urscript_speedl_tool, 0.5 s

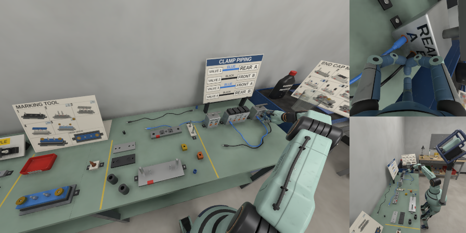R 673 631 621, -15 71 69, 76 -37 54, 1, tips 0 -11 134, 3 1 129, -9 5 134. Base. Head -15 45. Camera 673, 0 71 71, 100 0 0

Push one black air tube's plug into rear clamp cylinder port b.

speedl(in_tool([-0.002, -0.001, -0.002, 0.00, 0.00, 0.00]), a=5)
rq_move(223)
set_thumb([0.000, -0.038, 0.015])
set_index([0.039, 0.023, 0.017])
set_middle([-0.042, 0.024, 0.020])
set_base([0.000, 0.000, -0.002])
set_head([0.00, 0.00])
